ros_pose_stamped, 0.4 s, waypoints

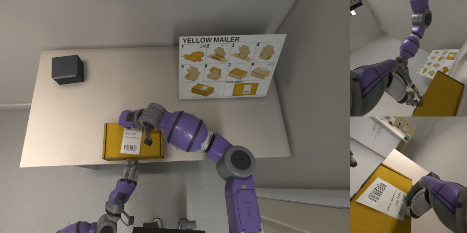R 569 129 899, 7 -1 -100, 26 96 1, 17, tips 14 31 124, 21 63 125, 4 63 126, -12 63 121. L 409 120 924, 91 -12 -39, -29 49 -82, 22, tips 15 -28 124, 21 -65 125, 4 -65 125, -12 -65 122. Base. Camera 328 -25 1721, 32 -3 -95, -5 -100 1
right_pose: {position: {x: 0.5692, y: 0.1287, z: 0.8985}, orientation: {x: 0.133, y: 0.991, z: -0.001, w: 0.035}}
right_gripper: {position: 0.0167}
right_thumb: {thumb_x: 0.0144, thumb_y: 0.0312, thumb_z: 0.1244}
right_index: {index_x: 0.0211, index_y: 0.0628, index_z: 0.1252}
right_middle: {middle_x: 0.0043, middle_y: 0.0629, middle_z: 0.1257}
right_ring: {ring_x: -0.0124, ring_y: 0.0626, ring_z: 0.1215}
left_pose: {position: {x: 0.4085, y: 0.1200, z: 0.9239}, orientation: {x: -0.391, y: 0.737, z: -0.320, w: 0.449}}
left_gripper: {position: 0.0219}
left_thumb: {thumb_x: 0.0152, thumb_y: -0.0283, thumb_z: 0.1239}
left_index: {index_x: 0.0211, index_y: -0.0651, index_z: 0.1250}
left_middle: {middle_x: 0.0041, middle_y: -0.0653, middle_z: 0.1252}
left_ring: {ring_x: -0.0121, ring_y: -0.0655, ring_z: 0.1218}
base: {forward: 0.0000, left: 0.0000, turn_left: 0.000}

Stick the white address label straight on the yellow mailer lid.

right_pose: {position: {x: 0.5702, y: 0.1275, z: 0.8928}, orientation: {x: 0.104, y: 0.994, z: -0.005, w: 0.037}}
right_gripper: {position: 0.0174}
right_thumb: {thumb_x: 0.0164, thumb_y: 0.0309, thumb_z: 0.1251}
right_index: {index_x: 0.0219, index_y: 0.0639, index_z: 0.1260}
right_middle: {middle_x: 0.0044, middle_y: 0.0628, middle_z: 0.1257}
left_pose: {position: {x: 0.4091, y: 0.1201, z: 0.9236}, orientation: {x: -0.390, y: 0.738, z: -0.320, w: 0.449}}
left_gripper: {position: 0.0216}
left_thumb: {thumb_x: 0.0153, thumb_y: -0.0290, thumb_z: 0.1239}
left_index: {index_x: 0.0211, index_y: -0.0649, index_z: 0.1249}
left_middle: {middle_x: 0.0041, middle_y: -0.0649, middle_z: 0.1252}
left_ring: {ring_x: -0.0121, ring_y: -0.0647, ring_z: 0.1218}
base: {forward: 0.0001, left: 0.0000, turn_left: 0.000}
